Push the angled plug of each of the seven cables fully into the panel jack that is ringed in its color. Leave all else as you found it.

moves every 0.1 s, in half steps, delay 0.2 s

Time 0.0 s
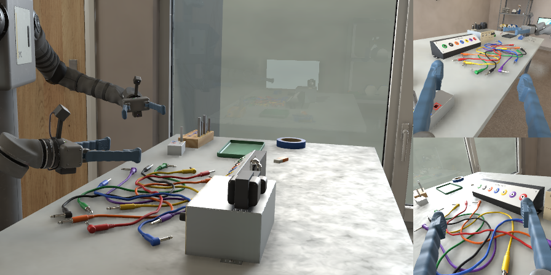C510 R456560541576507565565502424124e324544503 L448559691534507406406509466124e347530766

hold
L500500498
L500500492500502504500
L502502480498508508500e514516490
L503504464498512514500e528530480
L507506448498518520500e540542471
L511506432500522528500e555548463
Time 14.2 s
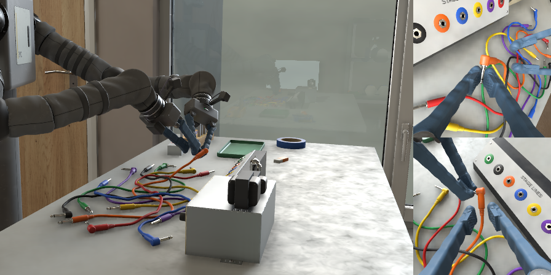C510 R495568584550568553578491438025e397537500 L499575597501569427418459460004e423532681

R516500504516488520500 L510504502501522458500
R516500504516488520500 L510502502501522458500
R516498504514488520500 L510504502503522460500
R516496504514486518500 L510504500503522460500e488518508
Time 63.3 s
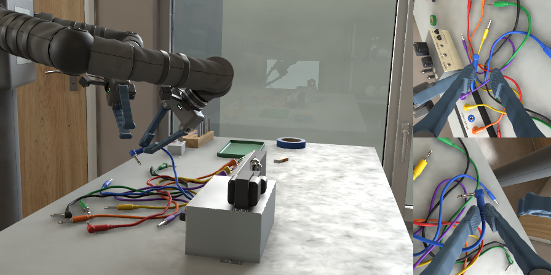C510 R464564566432570521448434554006e435505517 L453557573529567432470574560025e433502701

R498496522 L510522478
R500498508502506502500 L506514486
hold
hold
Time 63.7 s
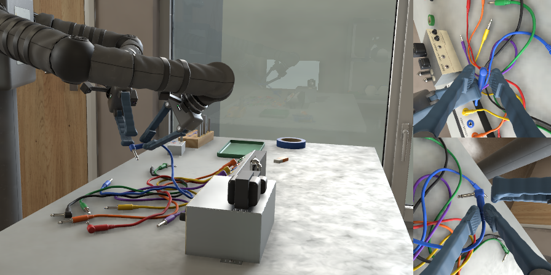C510 R464563571430566528457430557006e434508518 L454560569529567432470574560025e433504697

R500500500500500500500
hold
hold
L502506496502502502500
L502512492502506504500e504488490
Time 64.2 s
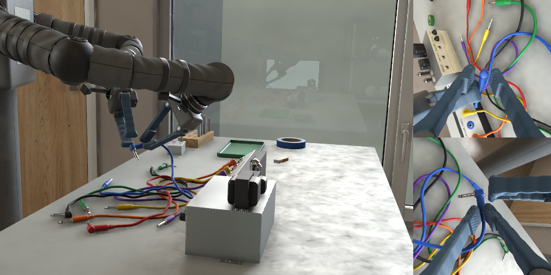C510 R464563571431566529457430557006e434508518 L454561569529567432470574560025e433505696

L506520486502512506500
L506524484502516508500
L506520486502514508500
L504512490502510506500
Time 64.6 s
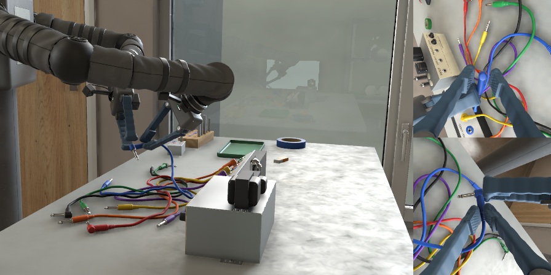C510 R464563571431566529457430557006e434508518 L455564567523569431471572563025e434503694

L504506494
hold
hold
L500500500500500500475
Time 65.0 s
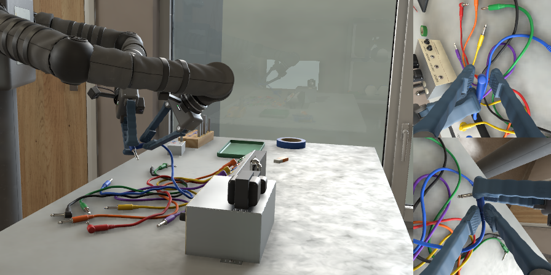C510 R464563571431566529457430557006e434508518 L456565566518570431472571565025e434502692

hold
hold
hold
hold
hold
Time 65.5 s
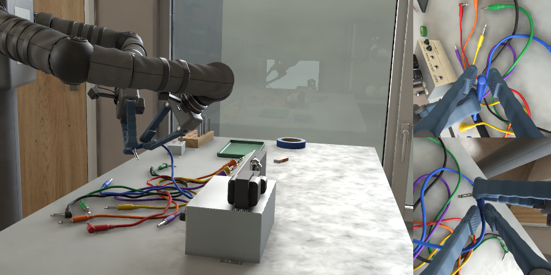C510 R464563571431566529457430557006e434508518 L456565566518570431472571565013e434502692

R500500500500500500513
hold
hold
hold
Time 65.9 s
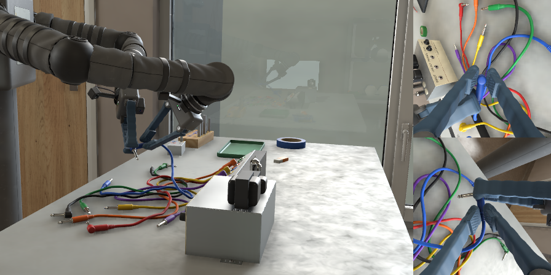C510 R464563571431566529457430557011e434508518 L456565566518570431472571565012e434502692

hold
R508492498
R516484492
R528472484500496498500
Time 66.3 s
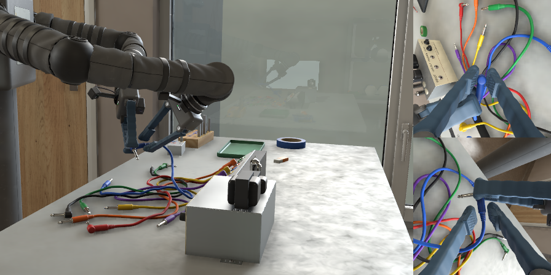C510 R464563571431566529457430557019e434508518 L456565566518570431472571565012e434502692

R532468475500490496500
R523474468502480492500
R507486462504470488500
R493498456504462484500e500460488
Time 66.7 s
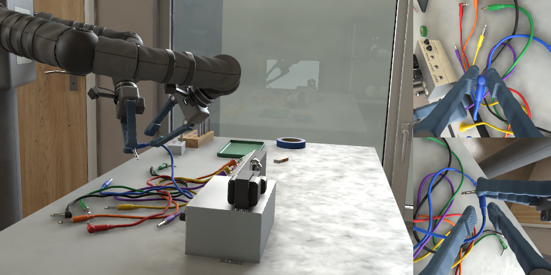C510 R469558567431567526453430554019e437501521 L456565566518570431472571565012e434502692

R485504456506458482500
R481508456506456482500
R481508456506456482500
R481506456504456482500 L510494498498496502500
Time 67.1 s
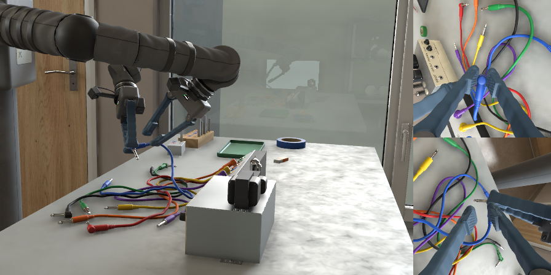C510 R467558560433573512435435538019e436495517 L456565566518570431472571565012e434502692

R481504456504456484500 L522488496496488504500
R483504456504456482500 L546478491492478508500
R483504456506456484500 L564470487490468510500
R483504458506456482500 L576464485486462512500
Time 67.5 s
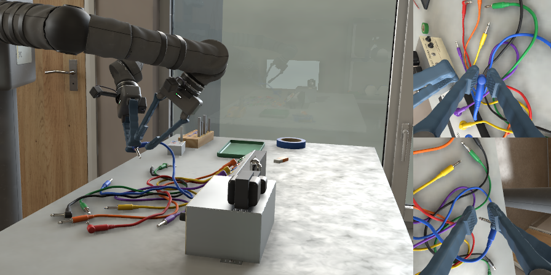C510 R464559552440580497421442517019e433492511 L460564565520569431467572561012e434502692

R481504458506456484500 L580462485486458512500
R483504458506456482500 L580464489484458512500
R483504458506456482500 L578466491484458512500
R483506458506456482500 L574468493482458512500
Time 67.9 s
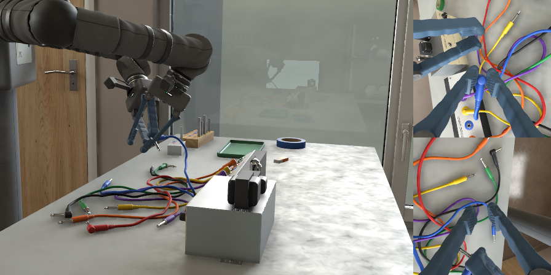C510 R461560544452586485413450492019e427489504 L473557563531566431448572545012e434505688

R483506458504456484500 L570470495482458514500
R483506458504456484500 L568474497482458514500
R483508458506456484500 L564476499484458512500
R483508458506456482500 L560482501484458512500
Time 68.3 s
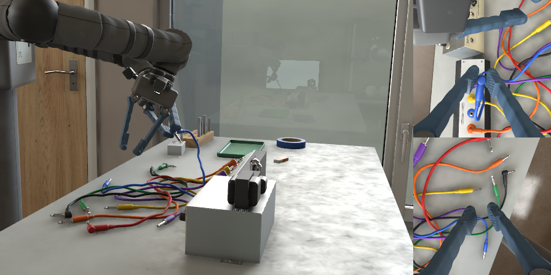C510 R458561537467591477414460467019e419487497 L486552562543562434433571523012e433508685

R485510458506456482500 L558486503482458512500
R485510460506456482500 L554492507482458512500
R483512460506456482500 L550496509482460512500
R483512460506456482500 L546498511482460512500
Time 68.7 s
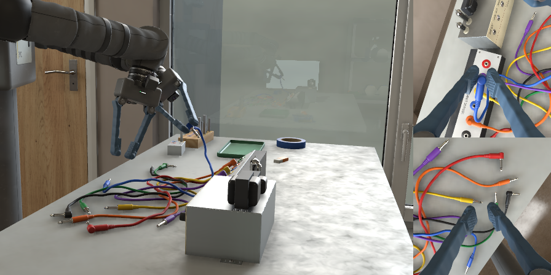C510 R456563530484595474423471443019e408487488 L496549563554559440425566497012e432511680

R483512460506458484500 L544502513482460514500e496508476
R483512460506458484500 L540508515482460514500e498498480
R483514460506456482500 L538512517482460514500e502488482
R483516460506456482500 L534516517482462514500e502484484
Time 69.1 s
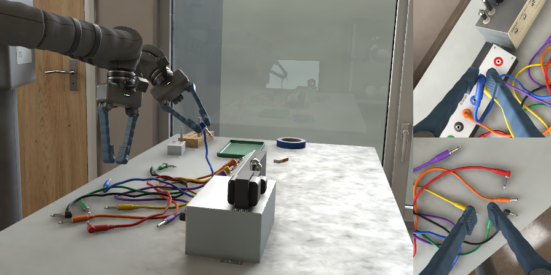C510 R453565523500597475438481424019e394487481 L504549565562558448423557472012e431513676

R483516460506456482500 L532520519482462514500e506476484
R483516462506456482500 L528526524482462514500e506472486
R483516462506456482500 L524528526482462514500e506472488
R483518462506456482500 L521532530480462516500e504476488
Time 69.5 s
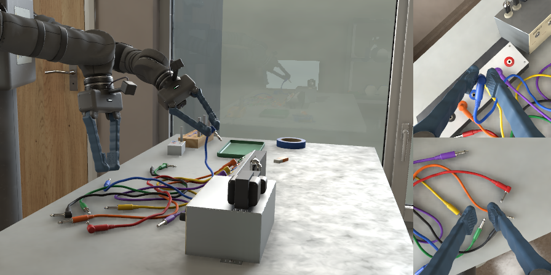C510 R450568516517597481460489409019e377488475 L510553568569558456428546448012e432510674

R483518462506456482500 L519534532480462516500e502482488
R481518462506456482500 L515536534482462516500e502488490
R481518462506458480500 L513538534482464516500e500494490
R483518462506458480500 L511542532482466516500e500498492
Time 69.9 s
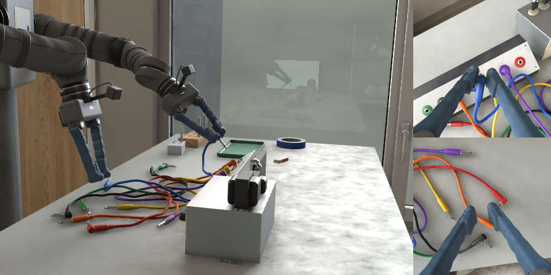C510 R447571509531595491485496401019e358487474 L513559574572560465438532428012e433506672

R483518462506456482500 L511544530484470514500e498500490
R483516462508456482500 L508540522488478510500e498500488
R481516462508456482500 L510534514494486506500e498500486
R481514462506456482500 L510522506498492504500e498498486
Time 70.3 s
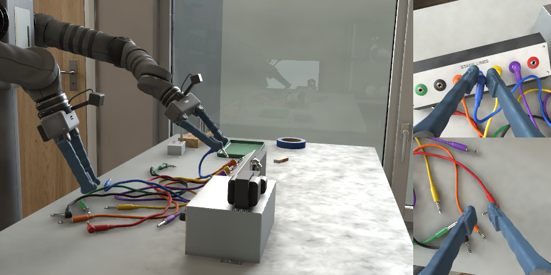C510 R444574502541591504511500401019e343486475 L515566579573563472451520415012e432506670

R481514462506456482500 L508514502e500494488
R483512462506458482500
R483510466506462482500 L500502500500500500500
R490506474504470486500
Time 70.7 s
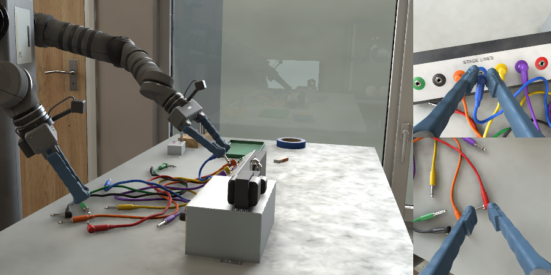C510 R441577496547586520537501407019e335485477 L516569580572564474453518413012e432506668

R492504484502480490500
hold
R498502496500496498500
hold
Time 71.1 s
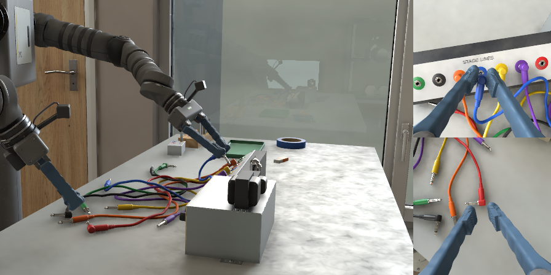C510 R439578492550582529550500413019e332488477 L516569580572564474453518413012e432506668

hold
hold
L504506498
L508512498e498498490
L510518496e498498484
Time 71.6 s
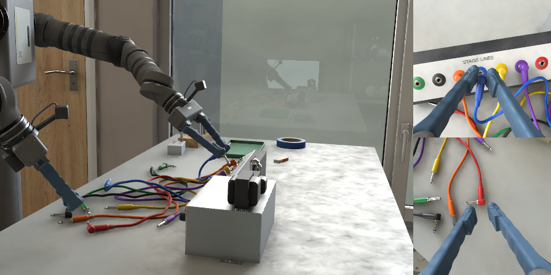C510 R439578492550582529550500414019e332488477 L516569580572564474453518413012e432506668

L512520496e496498482
L514520498
L514520496
L510516498
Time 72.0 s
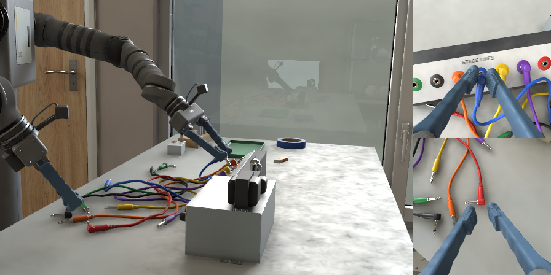C510 R439578492550582529550500414019e332488477 L518572579572564474453518413012e431506665

L506510498
hold
hold
R500500500
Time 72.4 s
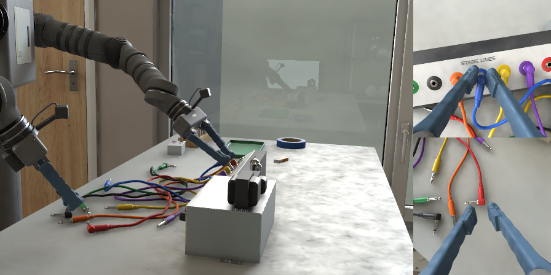C510 R439578492550582529550500414019e332488477 L520574579572564474453518413012e431507664

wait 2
L508512498
L512520498
L518528496
L520530496
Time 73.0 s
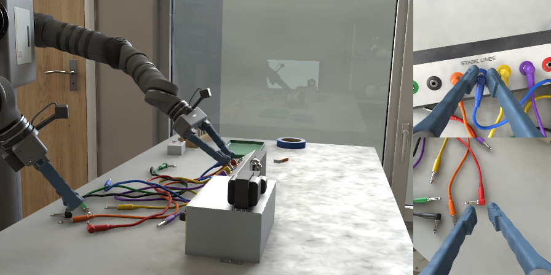C510 R439578492550582529550500414019e332488477 L520575579572564474453518413012e430508663

L520528496
L516524496
L508510498
L504506498
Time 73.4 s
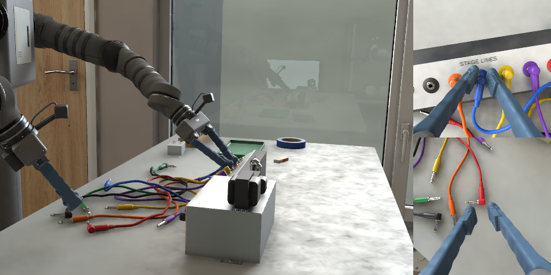C510 R439578492550582529550500414019e332488477 L522578579572564474453518413012e429510660

L502502500
L500500500
L498498500
hold
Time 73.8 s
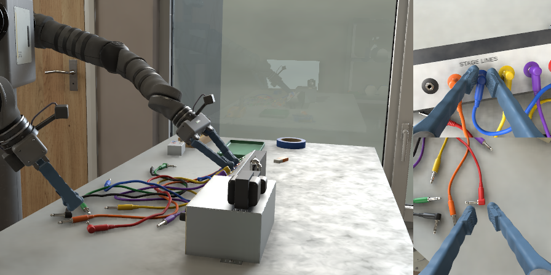C510 R439578492550582529550500414019e332488477 L522578579572564474453518413012e429510660

hold
hold
R510506506500502500500 L498498500500500500513
R522514514500504500500
R544526525500506500500
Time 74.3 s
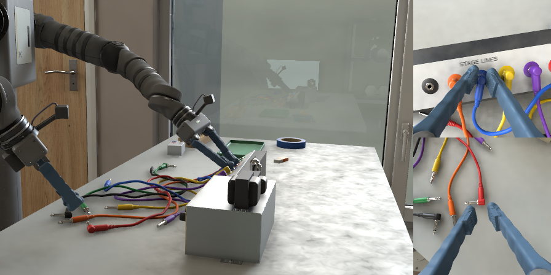C510 R440578492550582529550500413019e333488477 L522578579572564474453518413012e429510660

R563536535500510500500
R569540539500510500500
R565542537500510500500 L502500500
R550540527
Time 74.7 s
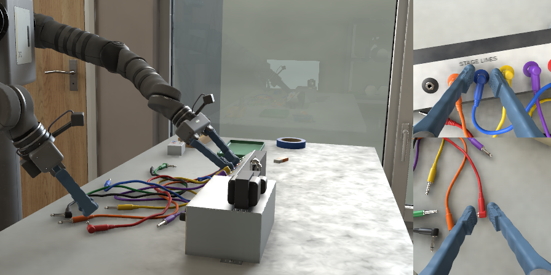C510 R449584498551582526546500411019e344488475 L522578579572564474453518413025e429510660

R538538519500504500500
R526534514
R520528510
R512518506
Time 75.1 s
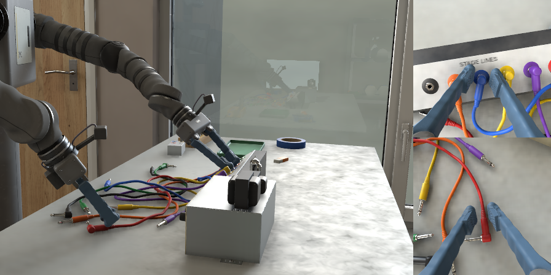C510 R457590502552582525543500410019e356489474 L522578579572564474453518413025e429510660

R508510502
hold
hold
hold
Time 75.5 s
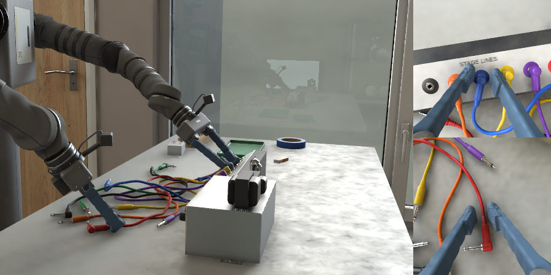C510 R458593503552582525543500410019e359489474 L522578579572564474453518413025e429510660

R502502500500500500491
R502502500500500500491
R502502500500500500491
hold
R500502500500500500485
R500502500
hold
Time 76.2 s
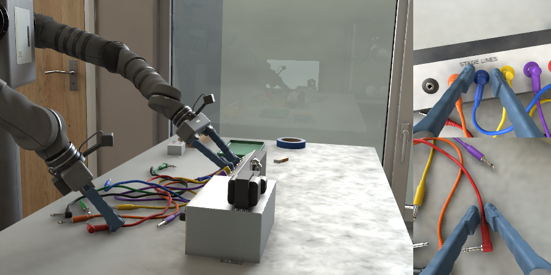C510 R459593503551582525543500410008e360489474 L522578579572564474453518413025e429510660

hold
R500500500 L498498500
R500490500 L494492500
R500478500 L488482502
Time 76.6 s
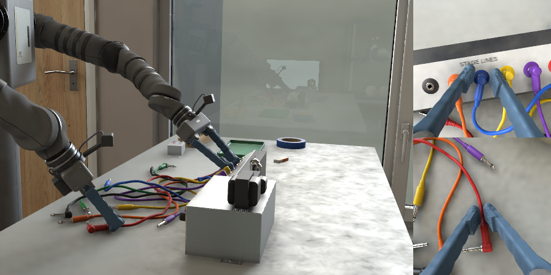C510 R459593503552582525543500410006e360489474 L522578579572564474453518413025e429510660

R504456506502502500500 L476466506498500502500
R512442514504504504500 L466452507494498504500
R529440534512510510500 L458448505486494510500
R545448553518516516500 L456452499478490514500
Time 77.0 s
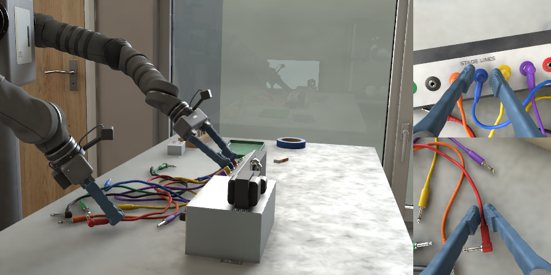C510 R459587504551582525542501409006e357488474 L518573579572564474453516413025e431506666

R559456571524520522500 L458458495470488521500
R567460581528524524500 L458464491466486525500
R569464585530526525500 L460466491464484527500
R571466587530526525500 L460468489462484527500
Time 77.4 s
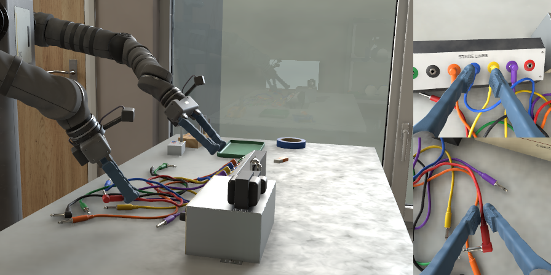C510 R468578514545584530530518406006e366488474 L511565578567567468459498409025e434503674

R571470587530526525500 L460470489462484527500
R571474587530526525500 L460472489462484527500
R571482587530526525500e600496528 L460474489462484527500
R571486587530526525500 L458476489462486525500
